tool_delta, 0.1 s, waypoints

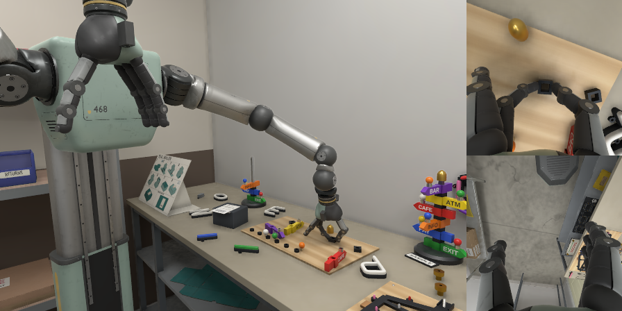R -181 -1 471, 0 100 0, 63 0 78, 126, tips 0 -75 145, 23 74 147, 0 74 147, -23 74 147. L 342 453 1060, 18 96 21, 76 0 -65, 18, tips 0 20 144, 23 -91 139, 0 -16 146, -23 -94 137. Base. Camera 485, -1 13 99, 100 4 0

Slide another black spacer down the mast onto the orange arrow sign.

R500500500500500500500 L513479454500500500485t500494498i500502502m500509497r500505504 B500500500
